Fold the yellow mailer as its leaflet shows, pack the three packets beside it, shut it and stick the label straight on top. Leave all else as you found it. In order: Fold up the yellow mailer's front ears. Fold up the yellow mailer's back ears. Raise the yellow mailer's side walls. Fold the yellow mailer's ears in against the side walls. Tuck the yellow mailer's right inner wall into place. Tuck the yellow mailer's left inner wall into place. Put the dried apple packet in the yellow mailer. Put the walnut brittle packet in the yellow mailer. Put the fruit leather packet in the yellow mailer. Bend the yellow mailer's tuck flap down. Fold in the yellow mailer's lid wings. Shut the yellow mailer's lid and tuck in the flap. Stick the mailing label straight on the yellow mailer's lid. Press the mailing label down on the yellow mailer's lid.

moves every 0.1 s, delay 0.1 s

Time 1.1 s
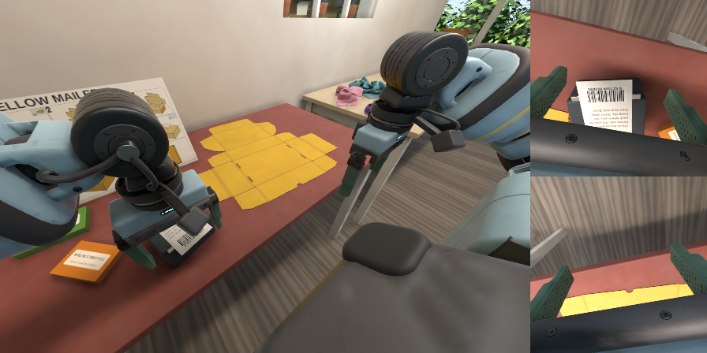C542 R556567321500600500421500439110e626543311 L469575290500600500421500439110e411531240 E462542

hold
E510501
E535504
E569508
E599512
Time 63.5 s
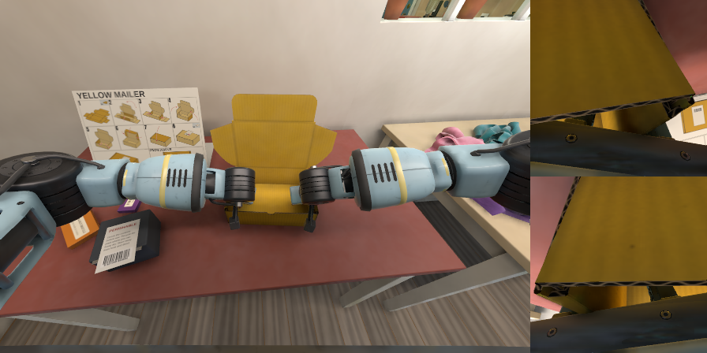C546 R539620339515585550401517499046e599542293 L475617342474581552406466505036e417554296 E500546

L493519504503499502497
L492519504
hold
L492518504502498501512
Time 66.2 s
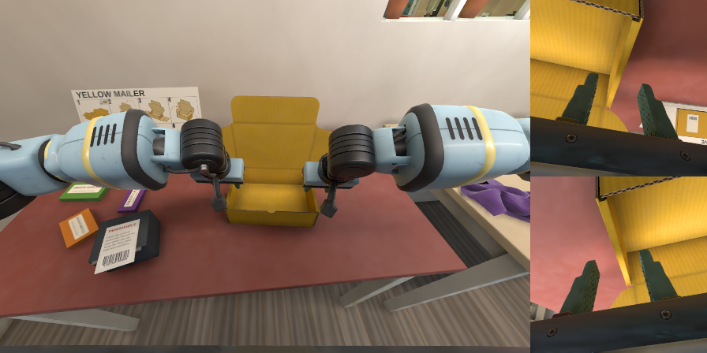C546 R540597330501591541400500504046e612531285 L478595334501591541400500504046e403544291 E500546

L500500499
hold
L500500500
R510498493498500500500 L486500503500494500540
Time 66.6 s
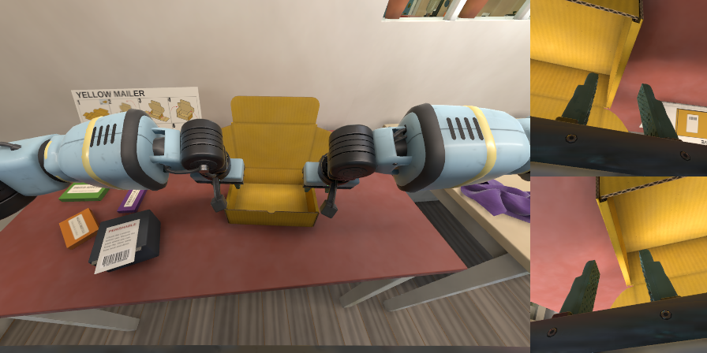C546 R540597330501591541400500504046e612531285 L478595334501591541400500504046e403544291 E500546

R529494481495500500500 L460501507500483499540
R541494470490499500500 L441501509499475499540
R544500464483498500500e537499467 L434501510499473499540
R541509461477498500500e530503471 L435501510499473499533
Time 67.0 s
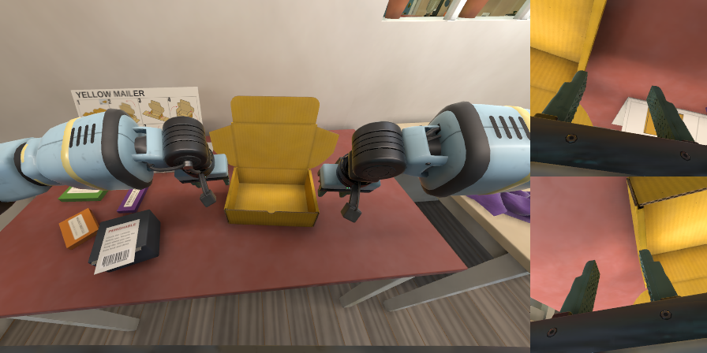C546 R550595323501594534400500503046e621530277 L463595336493592539402501482076e395545286 E500546

R535519458475498501500e523509476 L435502510499472500500
R524520466480499501500 L436502510499472500500
R511511483490499500500 L437501510499473499500
L436501509499473499500
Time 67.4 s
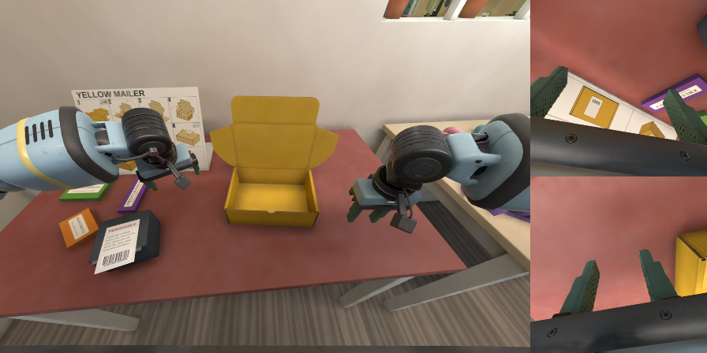C546 R565601307499600503400499501046e632533267 L435595341479592532417501444109e384545277 E500546

L436502509499473500500
L436501509499473500500
R500500500 L438501508500473500500e492497491
L438501508500473500500
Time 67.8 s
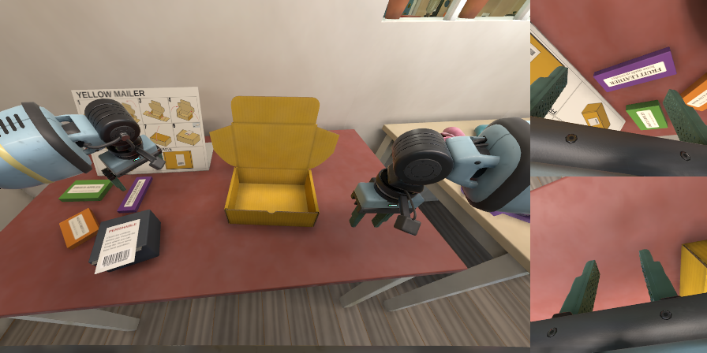C546 R566602306500600500400500500046e632534267 L411596344471593522442501418109e379545272 E500546

L438500509500473500500
L438501509499473499500
L439501508499473499500
L453501506500479500500
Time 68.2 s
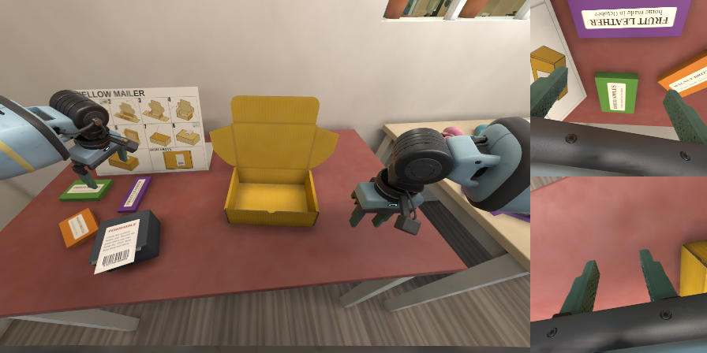C546 R566601306500600500400500500046e632533267 L380596349466594506485501401109e378545271 E500546

L478500503500490501500
L496500502
hold
hold
